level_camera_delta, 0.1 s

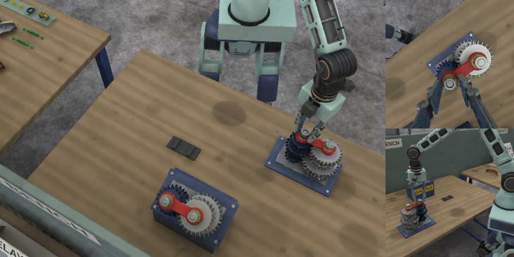R 323 943 573, 1 100 0, 64 0 -77, 37. Base. Camera 1131, 0 85 52, 100 0 0

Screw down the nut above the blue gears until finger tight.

R500500500500501500477 B500500500
